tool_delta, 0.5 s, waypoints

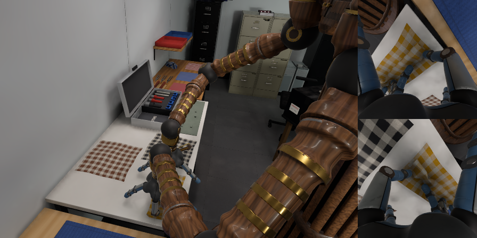R -6 795 738, -1 100 -1, -21 -1 -98, 44, tips 0 -33 179, 144 0 159, 0 31 178, -142 0 161. L -36 795 582, 0 100 1, -21 1 -98, 44, tips 0 33 179, 146 0 157, 0 -30 178, -145 0 158. Base. Camera 1640, 3 53 85, 100 -6 0

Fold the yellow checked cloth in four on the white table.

R515489500502500500503t500500500i502500498m500503500r497500497 L513511500499500500503t500500500i500500500m500498501r499500498 B500500500
